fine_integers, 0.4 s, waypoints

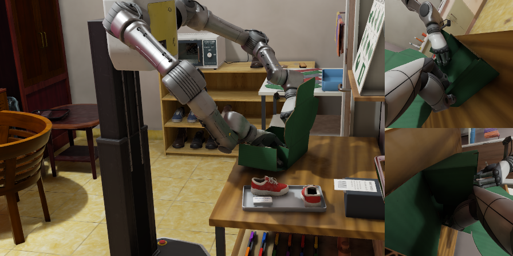R 592 -57 23, 73 -11 -68, 11 99 -5, 0, tips 18 44 133, 24 58 136, 7 55 133, -12 52 129. L 596 128 67, 33 -10 -94, 13 99 -6, 3, tips 15 -25 132, 23 -44 132, 6 -45 132, -11 -52 131. Base. Camera 1006 -1643 673, -41 86 -30, 91 42 -5
59172,-5722,2308,1042,23160,-1124,0,1751,4374,13309,2370,5805,13586,703,5489,13336,-1150,5187,12902,59592,12754,6650,1664,27910,-1177,278,1460,-2535,13221,2302,-4380,13176,618,-4486,13159,-1147,-5151,13149,0,0,0

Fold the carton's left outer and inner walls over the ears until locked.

59187,-5664,1348,889,22681,-1144,0,2223,8229,11066,2003,3246,12289,593,4751,12920,-1142,5044,12826,60071,13512,4534,1751,26147,-1170,0,1825,-6143,11955,1763,-2883,12309,486,-3847,12871,-1148,-5144,13149,10,15,6
